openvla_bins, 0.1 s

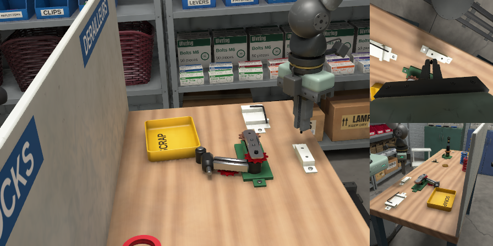R 244 0 963, 5 89 46, 53 36 -76, 6. Camera 529, -6 -89 -46

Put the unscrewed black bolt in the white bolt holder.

129 132 130 128 136 131 0
